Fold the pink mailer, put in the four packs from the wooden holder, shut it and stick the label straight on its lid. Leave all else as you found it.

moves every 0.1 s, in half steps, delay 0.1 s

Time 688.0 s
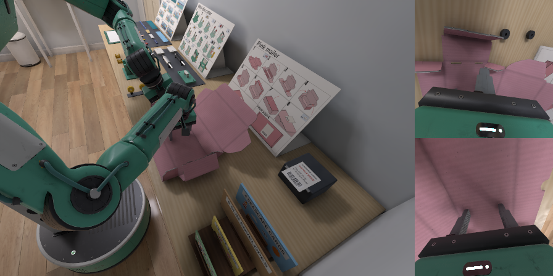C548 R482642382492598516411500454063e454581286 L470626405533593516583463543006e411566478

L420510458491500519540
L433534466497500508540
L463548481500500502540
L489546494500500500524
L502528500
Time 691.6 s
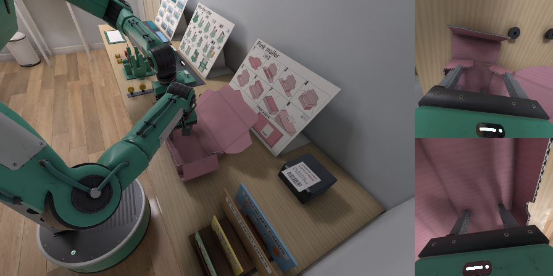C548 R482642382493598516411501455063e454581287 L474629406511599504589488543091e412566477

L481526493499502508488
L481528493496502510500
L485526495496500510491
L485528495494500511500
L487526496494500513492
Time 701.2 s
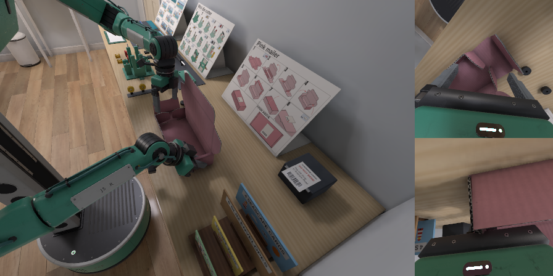C548 R507639348564570531456500590009e402598269 L466624406497599488533512594109e405572479

L499502528505410495500
L508516522505414495500
L516524515503434496500
L519532509501456496500e492514486
L524550504503478494500
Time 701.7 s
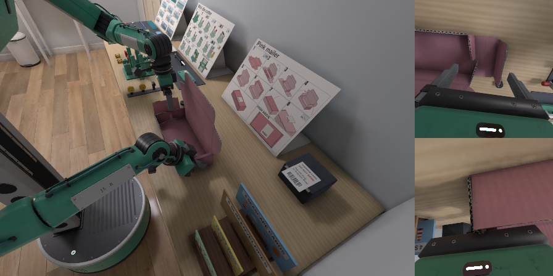C548 R507639348564570531456500590009e402598269 L468627412507600493462509592109e396579478

L527566499503494492500
R504512503 L527566497503500492500
L525556496503500494500
L517540495
L512524492
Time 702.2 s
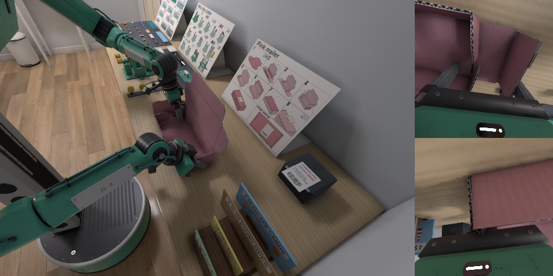C548 R507639348564570531456500590009e402598268 L474642412512599497457508590109e396582473

L510510490
L511506484
L512506480
L509504481
L507500485
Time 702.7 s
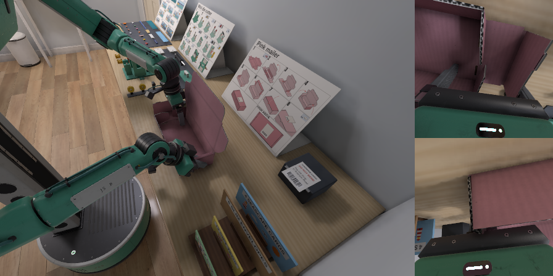C548 R507639348564570531456500590009e402598269 L476644410511599499456506590110e398583469

L505494485493502495500
L505484485494502491500
L503476484494500487500
L503468480495500483500
L504466476496500479500
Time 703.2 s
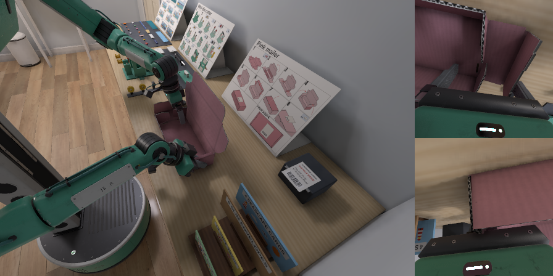C548 R507639348564570531457500590009e402598269 L477641410517599499457509590110e398583470

L507464471495498473500
L510464467493496468500e480508509
L513464462488494461500e470514509
L514466458482492454500e454522506
L510468467474490451500
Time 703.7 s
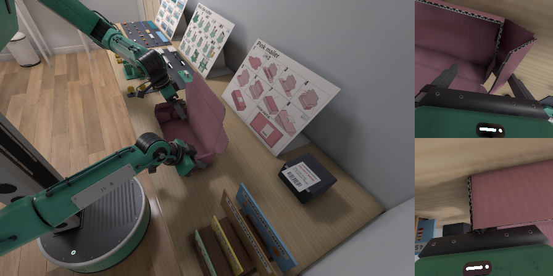C548 R507639348564570530457500590009e402598269 L479631404544590497458523588110e393584473

L506470479468488452500
L501472492462488453500
L498472502459488456488
L494482513458490462500
L491494519460492471470e415516508
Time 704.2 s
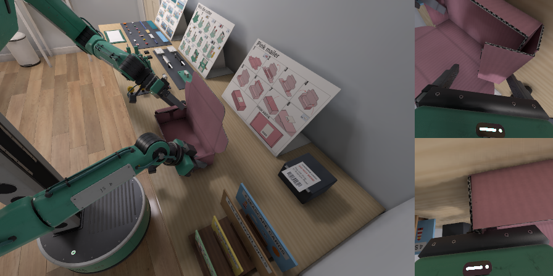C548 R507639348564570531456500590009e402598269 L480624401577561481466564569098e372592475

L490508523474496483500
L493516517493500495479
L496518510516498503500
L498516502535494508490
L501518496554492516500e549510466
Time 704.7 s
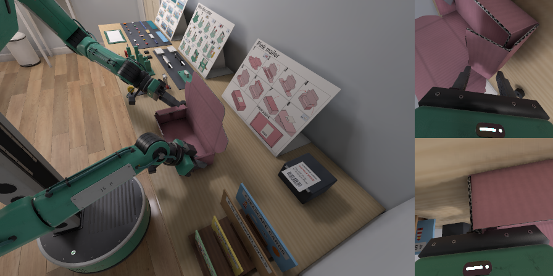C548 R507639348564570531456500590009e402598269 L478627406582553480470571564048e361594476

L501520492569492522500e571508454
L505520493573494523500e579508443
L503524492569496522494e574506438
L501530496557496520500e560502446
L498532500544498516490
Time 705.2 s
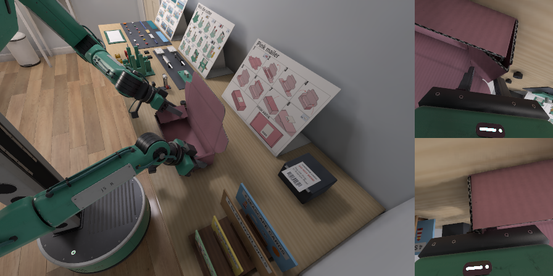C548 R507639348564570531456500590009e403598269 L479633404571567521458516589042e377596463

L494532509
L494526511502500502478
L493518515490500496500
L494518511489500496490
L497514508502500502492
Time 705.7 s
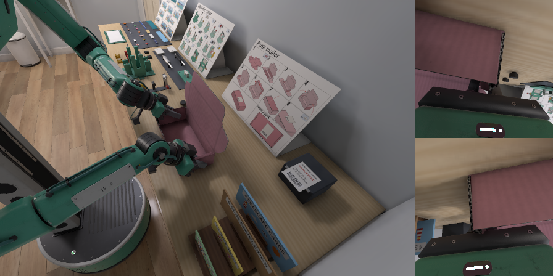C548 R507639348564570531456500590009e403598269 L478638406570566528457506590014e379597460

L497512506513500508493
L497510506511500508494
L497510504503500505495
hold
hold
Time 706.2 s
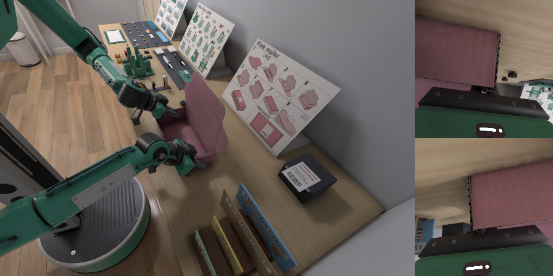C548 R507639348564570531456500590009e403598269 L477638407568566532457500590008e380597459

hold
hold
hold
hold
R502512502506502489507 L500516502500500502508
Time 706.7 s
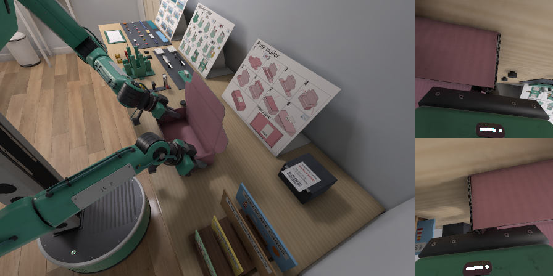C548 R507639348564570531456500590009e403598269 L477638407568566532457500590008e380597459

L500522502
R502516502 L500530502
R500518502 L500536502500502502506
R500524502 L500540502
R500530502503500492511 L502540502502502498510e498502502
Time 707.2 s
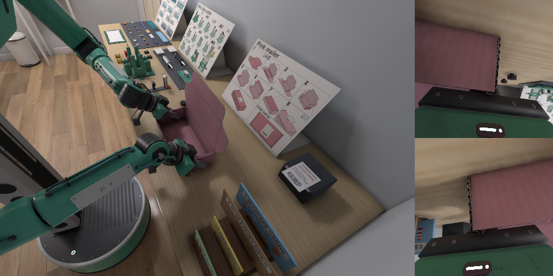C548 R507639348565569531457500590009e402598269 L477640407566568532456500590009e380597458

R500534502 L502542502e498502502
R500536500 L502542502503502494500
hold
L503538507
R502534500
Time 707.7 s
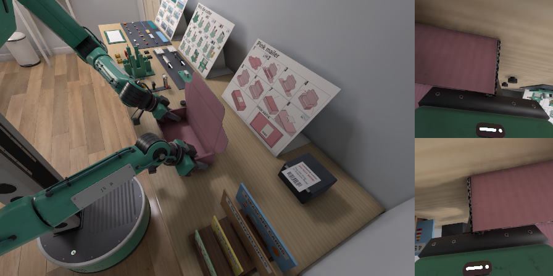C548 R507639348564570531456500590020e403598269 L477641406564571529458502591019e381596459

R502530500506502491506 L503532509510498490507
R502514500 L503516509
R502494500504502489513 L503496507510498490510
R498464498504502489500 L499466506
R495432495505506493500 L494436501508502489500e504492513
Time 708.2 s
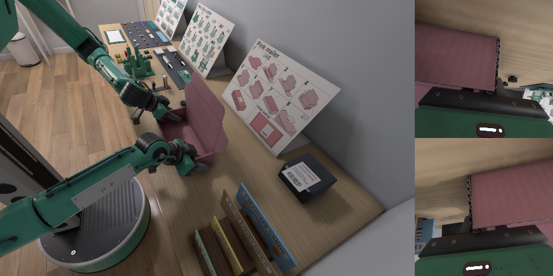C548 R507638348564570531456500590035e403599269 L477640406564571530458500591030e380597459

R496408479507524505500 L484410497508518503500e518476536
R499404459509542520500 L478400496511538520500e531460554
R509422435513560533500 L478400498513556533500e545446567
R523444413513574541500 L476402500515568541500e557434569
R542460386510582544500e562508562 L471402505518572546500e562424566
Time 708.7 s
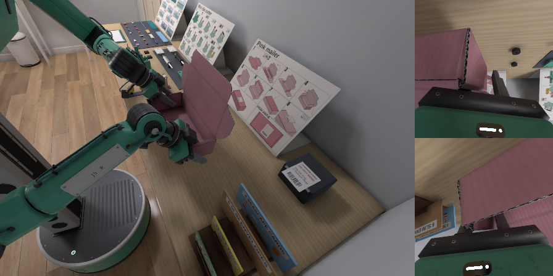C548 R505617341558579520487485598043e402600273 L474616403561578515489490599039e387590469

R563472359505590543500e583498557 L463400514516576547500e562416566
R497506508497492491500e491500492 L497514504497490493490
hold
R491510517493492484500 L494518511494492489500
R495512517 L496522513494492489500
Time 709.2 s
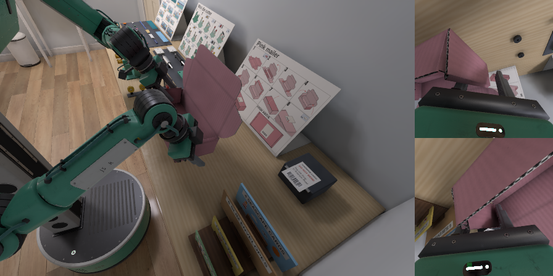C548 R505612337548586519502477597045e407602280 L475608400553584512505483598049e398582470

R502510502495504495500 L491506506
R505500495
hold
hold
hold
